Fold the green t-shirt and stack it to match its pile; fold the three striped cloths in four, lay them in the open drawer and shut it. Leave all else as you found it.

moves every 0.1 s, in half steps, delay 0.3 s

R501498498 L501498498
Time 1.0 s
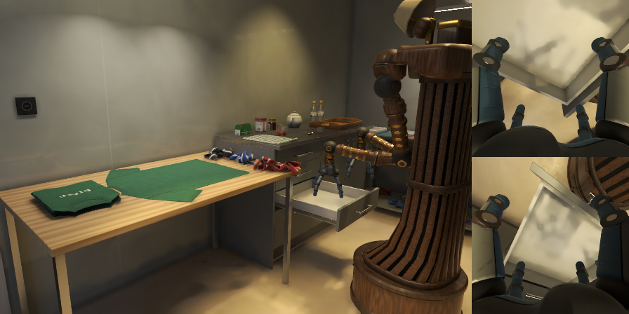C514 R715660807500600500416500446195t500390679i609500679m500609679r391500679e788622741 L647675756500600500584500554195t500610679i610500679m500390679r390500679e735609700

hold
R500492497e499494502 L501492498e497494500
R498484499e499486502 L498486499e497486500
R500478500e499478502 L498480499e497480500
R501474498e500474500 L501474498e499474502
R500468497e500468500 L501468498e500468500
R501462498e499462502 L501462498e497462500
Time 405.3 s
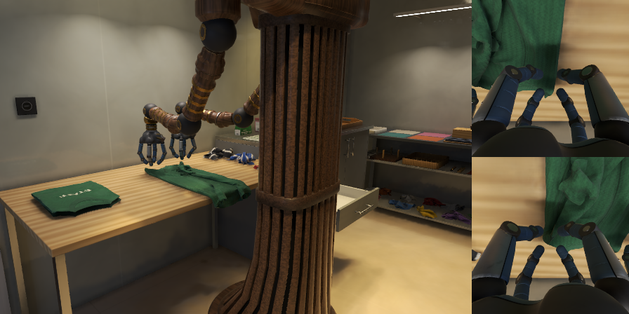C514 R419613739497600503400497499046t500467679i533500679m500533679r467500679e511550679 L383613702497600503501503400045t500532679i533500679m500467679r467500679e449549615

R502496497502500501500
hold
hold
R501512498498500499500 L495512507
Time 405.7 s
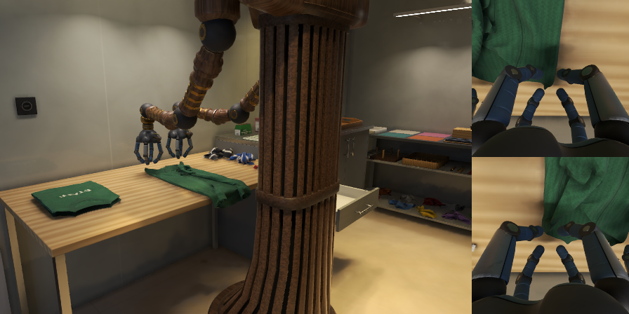C514 R414613744495600504400495499046t500467679i533500679m500533679r467500679e506544683 L378613706496600504501505400045t500532679i533500679m500467679r467500679e445543619

R501526498497500498500 L491526513
R501528498498500496500 L490528515
R502526497498500496500 L490526515500500500500
R503526495497500498500 L491526513498500499500
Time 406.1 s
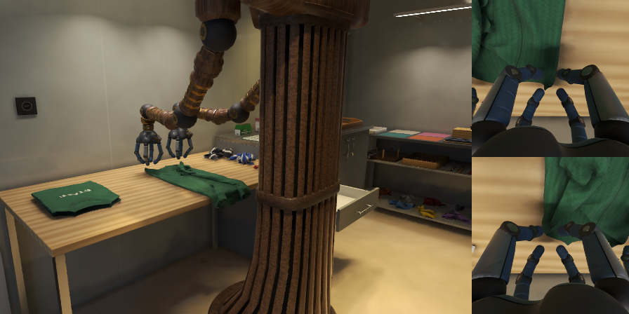C514 R415614744495600504400496499046t500467679i533500679m500533679r467500679e506544683 L378614707496600505501505400045t500532679i533500679m500467679r467500679e444542620

R504526498 L492524511
R504520498498500499500 L495518507
R502514497 L500512500
R502510497 L502510497
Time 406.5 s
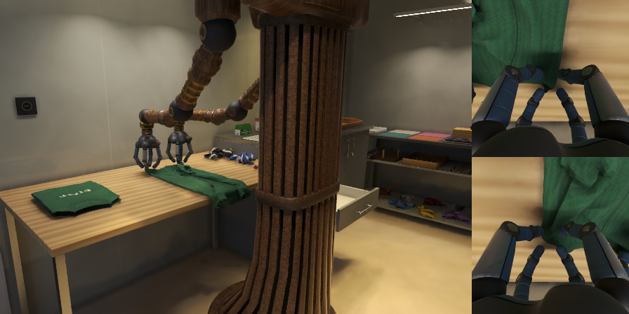C514 R415621744498600502400498499046t500467679i533500679m500533679r467500679e503541684 L375622711497600503501503400045t500532679i533500679m500467679r467500679e440535625

R502510497 L503510495
R502510497 L504510498
R502512497 L504512498
R503512500 L502508497
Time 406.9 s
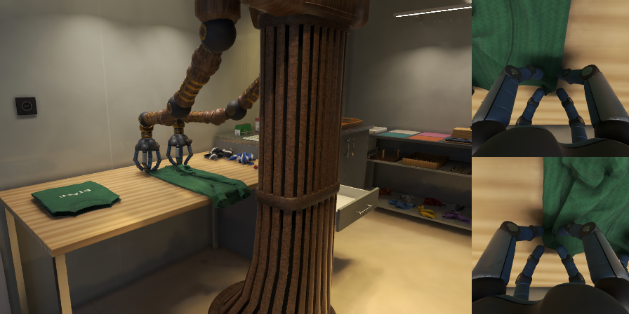C514 R415626743499600501400499499046t500467679i533500679m500533679r467500679e502540685 L374626712496600503501503400045t500532679i533500679m500467679r467500679e437532627

R503510500 L503508495
L503506495
hold
R501502498
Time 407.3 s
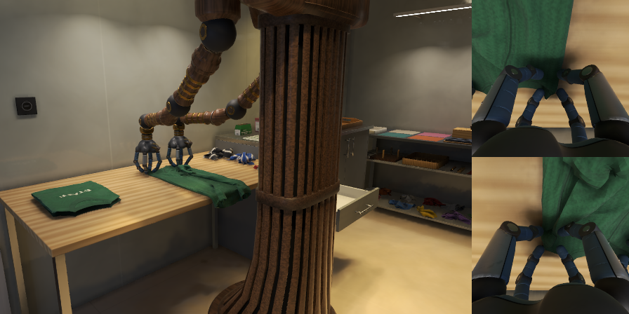C514 R415629744499600501400499499046t500467679i533500679m500533679r467500679e502540685 L374629712497600503501504400045t500532679i532500678m500467679r467500679e436530627

Ri500500501 Li502500502
Ri500500501
R503506500 L502504494t500501499
R503510500 L502506494
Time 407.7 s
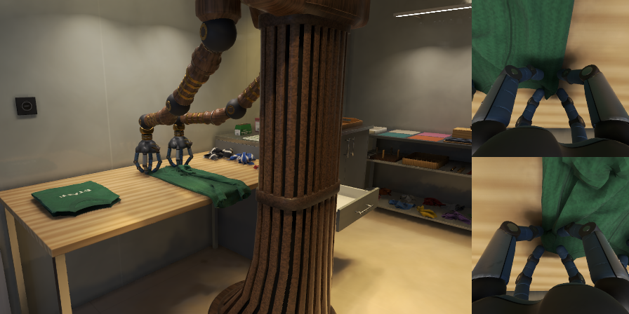C514 R415629743499600501400499499046t500467679i533500678m500533679r467500679e501539686 L374629712497600504501504400045t500532679i532500678m500467679r467500679e436529628

Li503500502
Ri501501501
hold
Li504500502
Rt500502500i502501501m500497500r503500500 Lt500498501i500500502m500503500r503500500
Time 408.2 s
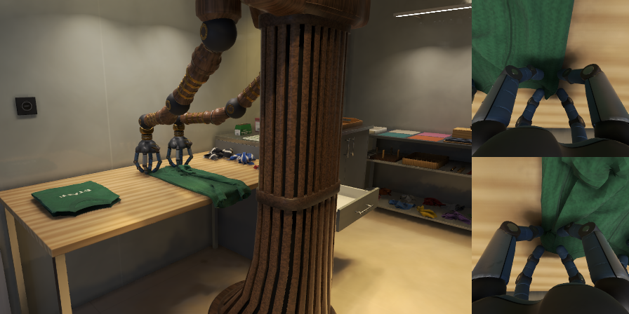C514 R415629743499600500400499499046t500467679i532499678m500532679r467500679e501538686 L374629712497600504501504400046t500533678i532500678m500467679r467500679e436528628

Rt500504500m500495500r505500500 Lt500496501i497500501m500505500r505500500
Rr505500500 Lt500496500r505500500
R504508498t500504500m500495500r506500500 Lt500494500i502500501m500505500r506500500
Rt500504500 Lt500494497i494500497m500508496r508500496
Rt500506498i492501498m500491496r510500496 Lt500482491i477500488m500524487r525500486
Rt500517491i474501488m500474486r526500485 Lt500474484i463500477m500536476r536500475
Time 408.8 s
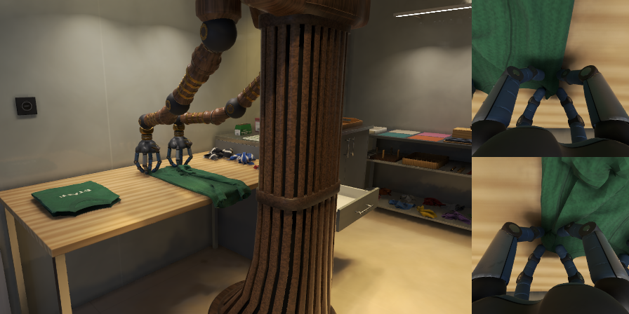C514 R415629743499600500400499499039t500470679i532499678m500529679r471500679e501538686 L374629712497600504501504400039t500530679i529500678m500471679r471500679e435528628

Rt500526484i462501477m500462474r538500474 Lt500479488i470500482m500528482r529500481
Rt500520488i471500483m500472481r527500481 Lt500488493i481500489m499518489r519499489
Rt500511494i488499494m498483490r517502490 Lt500490494i484500491m499515491r516499491
Rt500508496i492499497m498487493r513502493 Lt500491495i487500493m499513492r514499492
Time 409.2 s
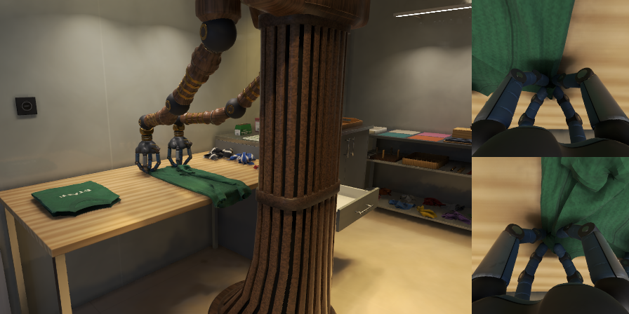C514 R414630743499600500400499499021t500478676i525500675m500519675r482500675e501538686 L374630712497600503501503400010t500517673i515500671m501487671r487501671e436529628

Rt500506497i495499498m498490495r510502495 L503498495t500493496i489500494m499511494r511499494
Rt500509495i491499496m497486492r514502492 Lt500491495i486500493m500514492r514499492
Rt500519488i479499485m497474481r526502480 Lt500481488i474500482m500526481r526499481
Rt500521486i476499482m497471477r529502477 Lt500479486i471499479m500529478r529499478
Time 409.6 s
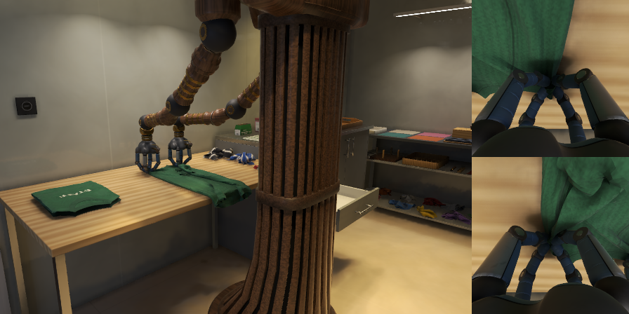C514 R415630744499600501400499499008t500484674i513501670m503511672r489498672e501539686 L374630712496600503501504400010t500517674i514500672m500487672r487501672e436529628

Rt500522486i475499482m497471477r529503477 Li471499478r530499477
Rr529503477 Lt500479486m500529478
Rm497470477
Rt500521485r530503476
Ri474499481 Li471500478
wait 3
R505492496 L505492493
R507484493 L507484490
R507480493 L510480490
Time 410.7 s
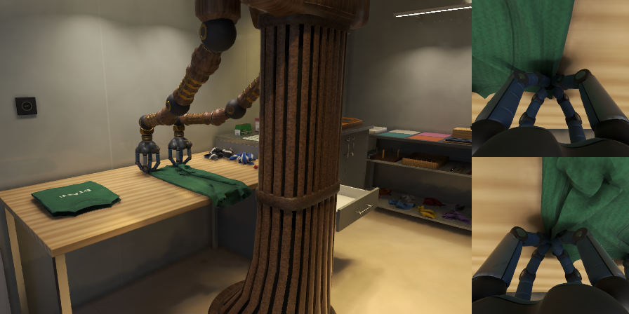C514 R415630743499600501400499499005t500486674i512501670m502511672r490497672e501539686 L374630712496600503501503400009t500515674i514500672m500487672r487501672e436529628

R507480493 L509478491
R507482493 L509480491
R506480495 L507480493
R506480495 L509482491
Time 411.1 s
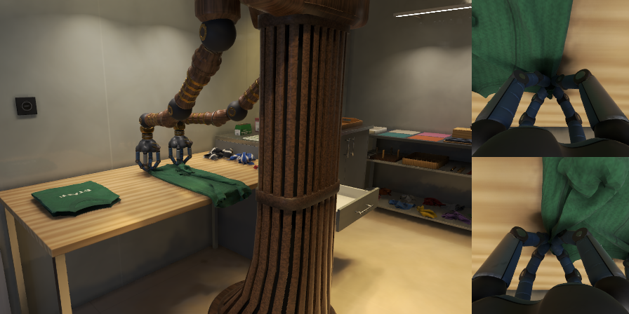C514 R415628743499600501400499499005t500486674i512501670m502510672r490497672e503541684 L375627711496600504501504400009t500515674i514501672m500487672r487501672e438534625

R506482492 L506480492
R506482492 L507482490
R506480495 L507482490
R506480495 L507480493e505498506
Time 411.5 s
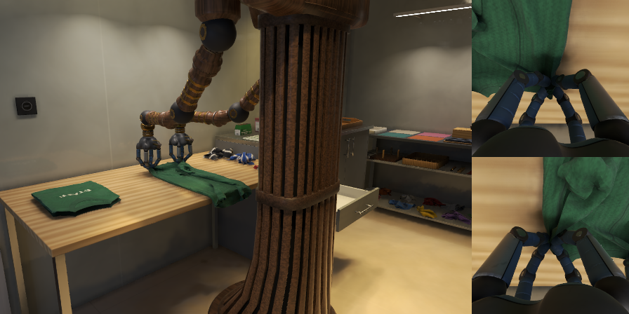C514 R417624742499600501400499499005t500486674i512501670m502510672r490497672e505544683 L376623710496600504501504400008t500515674i513501672m500487672r487501672e441537623

R506482495 L507482493
L506490495
R502496497
L501498498
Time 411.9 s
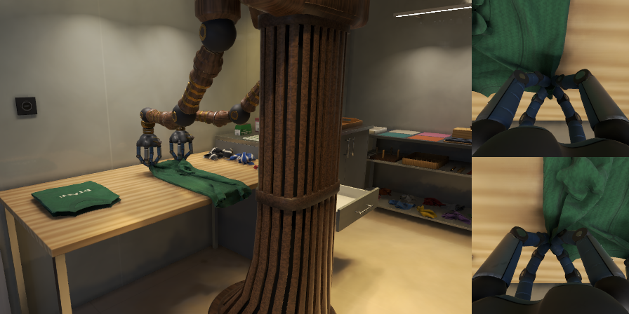C514 R418620741499600501400499499005t500486674i512501670m502510672r490497672e506545682 L378619708496600504501504400008t500515674i513501672m501487672r487501672e443540622

hold
hold
hold
R504496498 L502496497
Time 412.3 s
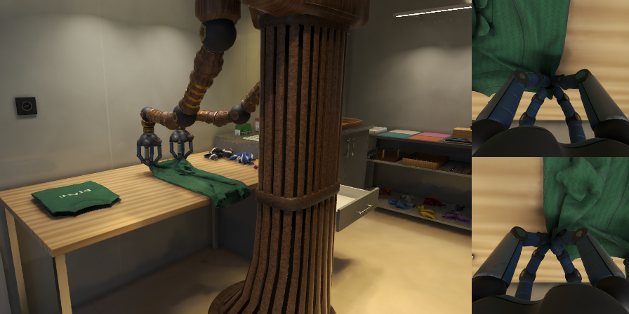C514 R418619740499600501400499499005t500486674i512501670m502510672r490497672e507546682 L378618708496600504501504400008t500515674i513501672m501487672r487501672e444541622

hold
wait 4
R511486488505500503500 L512484486503500502500
R522474479507500507500 L525470476505500506500
R527470472507500507500 L531466470507500507500
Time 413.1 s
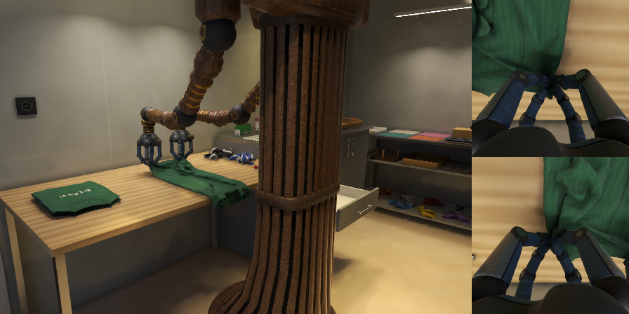C514 R418619740499600501400499499005t500486674i512501670m502510672r490497672e507546682 L378618708496600504501504400008t500515674i513501672m501487672r487501672e444541622

R526470474507500507500 L530466472507500507500
R525472476507500507500 L527468472505500506500
R523474477507500507500 L527470472505500506500
R523474477508500506500 L527470472505500506500
